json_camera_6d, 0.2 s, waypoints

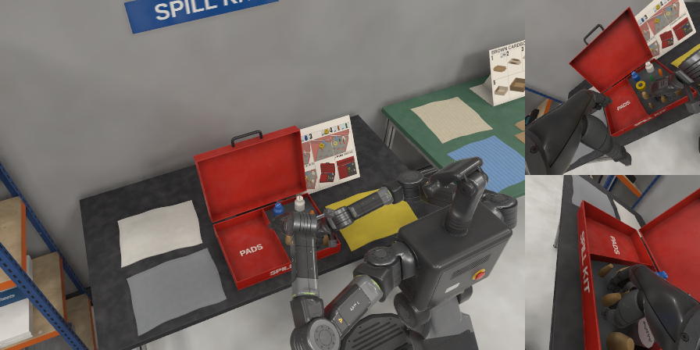R 188 283 1714, 3 68 73, -97 -15 18, 33, tips 15 22 124, 23 70 126, 6 71 125, -10 41 63, -22 40 58. L 88 203 1404, 5 70 71, 43 63 -65, 96, tips 15 12 123, 21 -106 124, 4 -106 125, -13 -107 122, -28 -104 102. Base. Camera 1484, -5 -70 -71
{"right": {"position": [0.188, 0.283, 1.714], "rotation": [-0.236, 0.717, -0.656, -0.971, -0.153, 0.182], "gripper": 0.033, "thumb": [0.015, 0.022, 0.124], "index": [0.023, 0.070, 0.126], "middle": [0.006, 0.071, 0.125], "ring": [-0.010, 0.041, 0.063], "little": [-0.022, 0.040, 0.058]}, "left": {"position": [0.088, 0.203, 1.404], "rotation": [0.902, -0.340, 0.265, 0.428, 0.630, -0.648], "gripper": 0.096, "thumb": [0.015, 0.012, 0.123], "index": [0.021, -0.106, 0.124], "middle": [0.004, -0.106, 0.125], "ring": [-0.013, -0.107, 0.122], "little": [-0.028, -0.104, 0.102]}, "base": [0.000, 0.000, 0.000]}

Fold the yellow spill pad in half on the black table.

{"right": {"position": [0.188, 0.283, 1.713], "rotation": [-0.236, 0.717, -0.656, -0.971, -0.153, 0.182], "gripper": 0.034, "thumb": [0.015, 0.022, 0.124], "index": [0.023, 0.070, 0.126], "middle": [0.007, 0.071, 0.125], "ring": [-0.010, 0.041, 0.065], "little": [-0.022, 0.040, 0.059]}, "left": {"position": [0.088, 0.203, 1.404], "rotation": [0.902, -0.339, 0.266, 0.428, 0.630, -0.648], "gripper": 0.096, "thumb": [0.015, 0.012, 0.123], "index": [0.021, -0.106, 0.124], "middle": [0.004, -0.106, 0.125], "ring": [-0.013, -0.107, 0.122], "little": [-0.028, -0.104, 0.102]}, "base": [0.000, 0.000, 0.000]}
